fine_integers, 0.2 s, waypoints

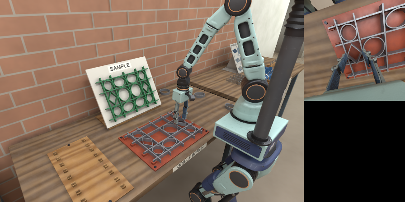R 320 135 61, 0 0 -100, 1 100 0, 57. Base. Camera -234 847 650, 66 -59 -48, -67 -75 0
32023,13461,6095,-92,-31409,77,5737,0,0,0

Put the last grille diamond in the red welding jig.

32012,13454,5687,-81,-31502,86,4861,-50,46,0
